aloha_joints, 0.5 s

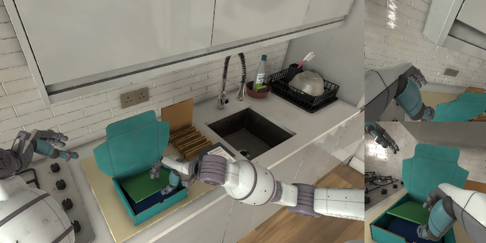R joints 62 1 -55 105 4 -78 64, 678 291 101, 20 43 -88, 96 8 26, 52, tips 21 22 153, 29 94 154, 5 94 154. L joints 66 45 10 75 74 -86 23, 798 557 298, 17 -75 -64, -98 -22 0, 70, tips 21 -13 154, 30 -103 155, 6 -104 155. Torso joints 490. Camera 128 511 837, 69 -39 -60, -48 -88 2
[1.149, 0.791, 0.172, 1.316, 1.293, -1.500, 0.404, 0.59, 0.021, -0.013, 0.154, 0.030, -0.103, 0.155, 0.006, -0.104, 0.155, 1.086, 0.018, -0.956, 1.835, 0.069, -1.360, 1.123, 0.44, 0.021, 0.022, 0.153, 0.029, 0.094, 0.154, 0.005, 0.094, 0.154, 0.490]

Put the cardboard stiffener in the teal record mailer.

[1.148, 0.790, 0.170, 1.317, 1.291, -1.499, 0.406, 0.59, 0.021, -0.013, 0.154, 0.030, -0.104, 0.155, 0.006, -0.104, 0.154, 1.081, 0.065, -0.906, 1.971, 0.131, -1.434, 1.129, 0.25, 0.021, 0.033, 0.153, 0.029, 0.084, 0.154, 0.006, 0.085, 0.154, 0.491]
